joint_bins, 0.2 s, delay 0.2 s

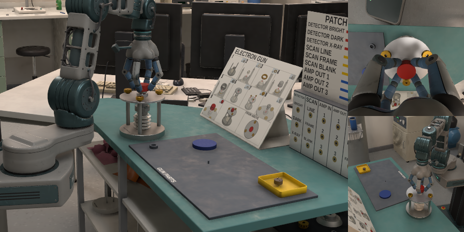R joints -42 -9 8 96 0 76 -11, 411 388 177, 0 0 -100, 48 88 0, 39, tips 0 -28 157, 29 0 157, 0 30 157, -29 0 157. Torso joints 586. Base. Camera 217 -1446 625, 16 94 -29, 99 -16 2

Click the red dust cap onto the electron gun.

128 128 129 130 128 125 128 38 128 128 128 128 128 128 128 128 128 128 128 128 128 128 128 128
